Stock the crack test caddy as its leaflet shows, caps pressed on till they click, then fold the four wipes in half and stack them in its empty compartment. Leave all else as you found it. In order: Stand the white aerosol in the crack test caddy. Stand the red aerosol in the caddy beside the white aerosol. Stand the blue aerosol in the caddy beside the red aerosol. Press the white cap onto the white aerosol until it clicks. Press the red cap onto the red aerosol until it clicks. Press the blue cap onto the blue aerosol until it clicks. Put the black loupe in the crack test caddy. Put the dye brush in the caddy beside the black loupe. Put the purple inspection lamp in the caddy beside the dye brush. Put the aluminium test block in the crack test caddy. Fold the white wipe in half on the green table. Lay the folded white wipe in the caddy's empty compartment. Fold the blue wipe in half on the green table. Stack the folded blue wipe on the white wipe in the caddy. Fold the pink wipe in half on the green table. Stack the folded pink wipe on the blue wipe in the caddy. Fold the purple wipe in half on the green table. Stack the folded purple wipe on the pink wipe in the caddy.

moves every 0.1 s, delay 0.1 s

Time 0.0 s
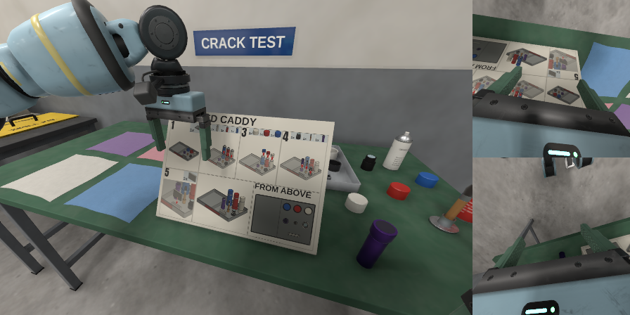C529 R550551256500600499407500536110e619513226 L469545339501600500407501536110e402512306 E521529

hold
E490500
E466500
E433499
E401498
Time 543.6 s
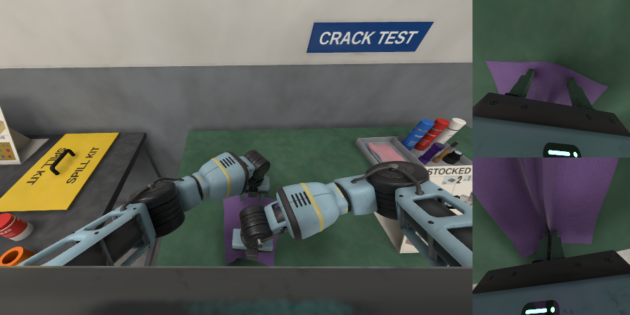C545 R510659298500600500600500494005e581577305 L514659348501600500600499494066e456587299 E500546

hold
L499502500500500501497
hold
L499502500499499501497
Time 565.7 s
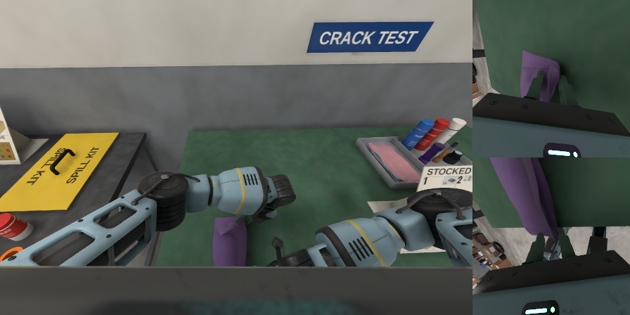C545 R505655273452588499588548502032e602583292 L504654323452588499588548502036e460581301 E500546

R507490501500500500506 L506483500500500500503
R510485501e511485501 L503481500500501498500
R513481502500500500505e513480501 L497482500500500494500
R516482505500500496500 L488487501500500489500
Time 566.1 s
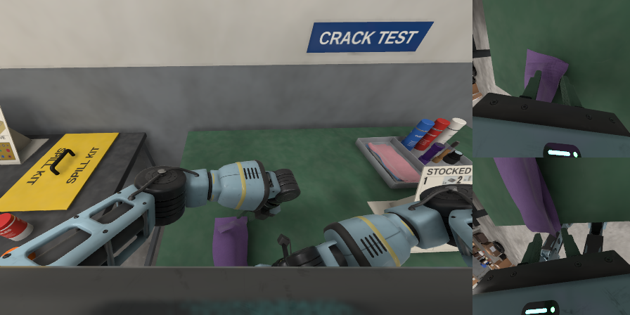C545 R509650273452588499588548502043e606579292 L505646323455589500589545502039e459578303 E500546

R518485509500500492505 L480493500500500485495
R523488516500500487500 L476496500500500483500
R528489521500500484506e497467514 L476495500500500483500
R530489523500501482500 L477495500499500483500
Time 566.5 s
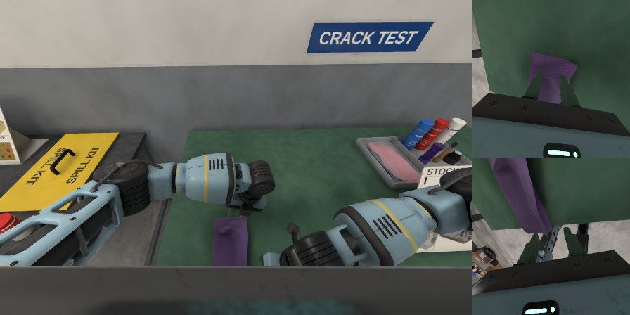C545 R518643279465594500594535502054e609569294 L497643323476597500597524502034e439578307 E500546

R531489524500501481504 L478496500499500483496
R529490523500500482500 L482497500500500487500
R525491520500500484500 L487498500500500491500e471498494
R519493515500500489500 L494498500500500495500
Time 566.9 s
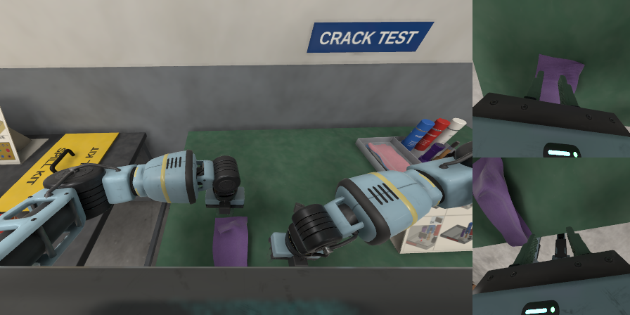C545 R531639288491600500600509501058e607556299 L489641323497600500600503502030e417579304 E500546

R512495509500500493500 L498499500
R506498504500500496500
hold
hold
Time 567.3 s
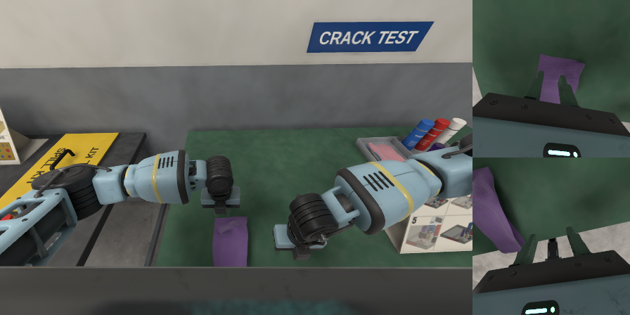C545 R535637292500600500600500502058e606551300 L487641323500600500600500502030e413578303 E500546

hold
R500500500 B499497500
B496493500
B493489500
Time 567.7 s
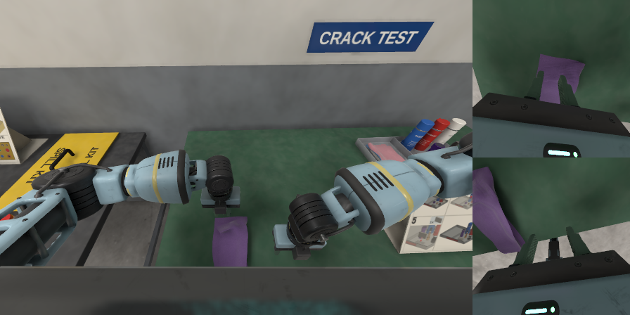C545 R536637292500600500600500502058e606551300 L488641323500600500600500502030e413578303 E500546

B490485499
B487480499
B485476499
B483472500
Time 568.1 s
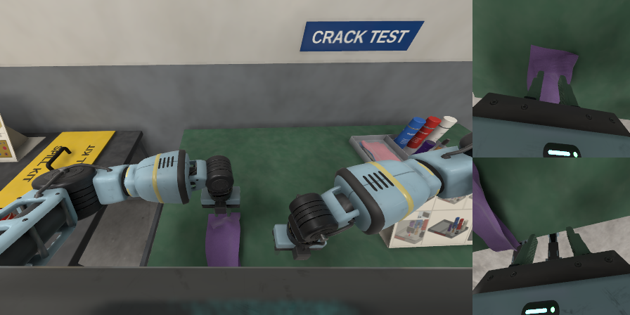C545 R536637292500600500600500501058e605551301 L488641323500600500600500502030e412578304 E500546

B481470500
B479467499
B478465499
B477464499
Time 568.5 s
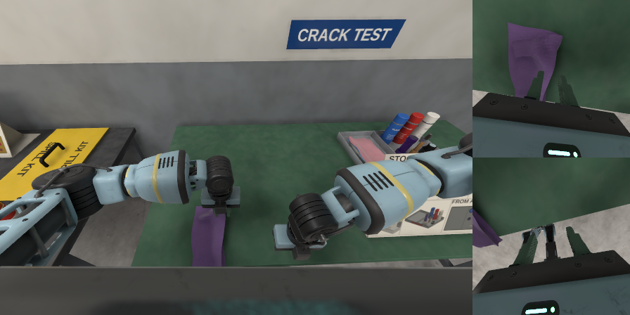C545 R536637292500600500600500501058e604551302 L488641323500600500600500502030e411578304 E500546

B476463499
B476462499
B476463499
B477464499
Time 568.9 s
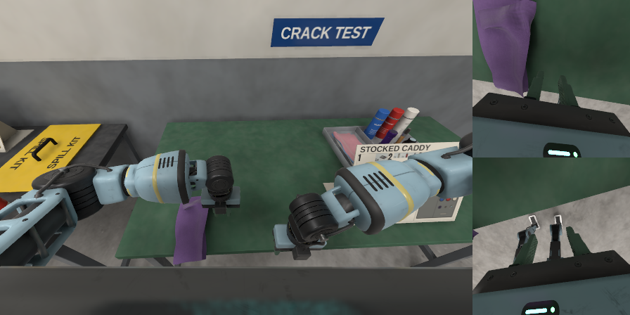C545 R535637292500600500600500501058e604551302 L487641323500600500600500502030e411578305 E500546

B478465499
B479466499
B480469499
B482472500
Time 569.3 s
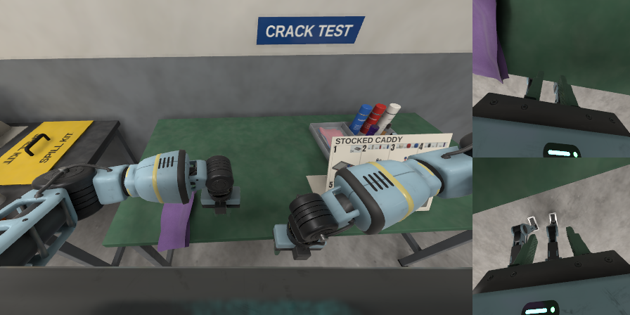C545 R535637292500600500600500501058e604551302 L487641323500600500600500502030e411578304 E500546

B485476500
B487479500
B489483499
B492488499
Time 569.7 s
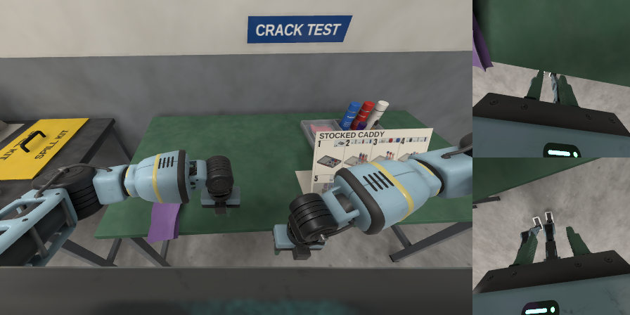C545 R535637292500600500600500501058e605551301 L487641323500600500600500502030e412578304 E500546

B495492500
hold
hold
hold
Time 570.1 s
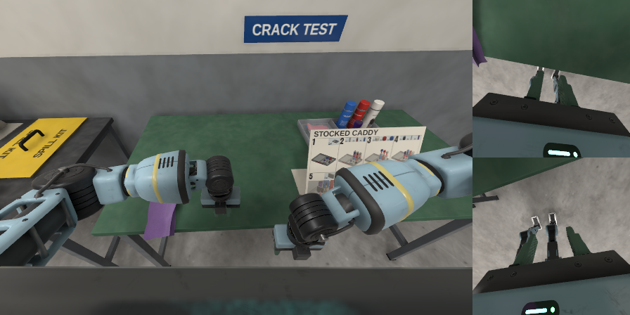C545 R535637292500600500600500502058e606551301 L487641323500600500600500502030e413578303 E500546

hold
hold
hold
hold
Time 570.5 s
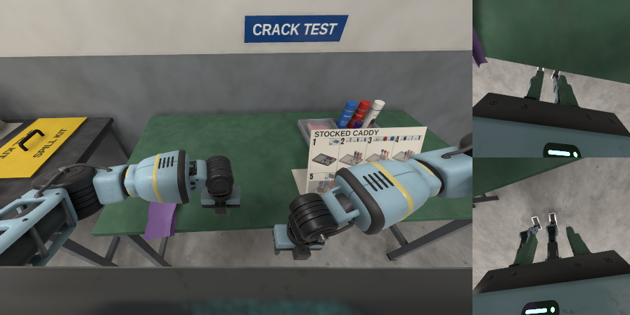C545 R535637292500600500600500501058e606551301 L487641323500600500600500502030e413578303 E500546

hold
L496501498502497498503
L493501496504493496505
L488502494507489494500
L485502492508487492503
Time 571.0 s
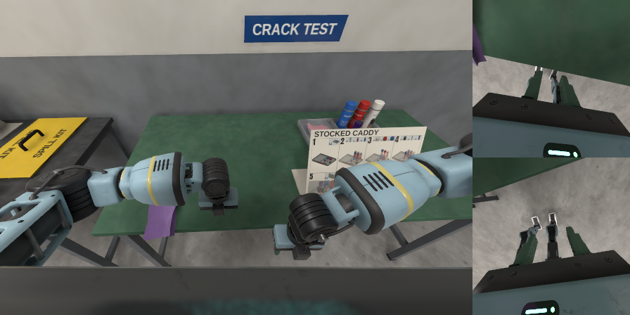C545 R535637292500600500600500502058e606551300 L486641322503600503600497507035e409579302 E500546

L484502491509486491500
L484502492509486491503
L484503492509486492500
L484502492509486492503
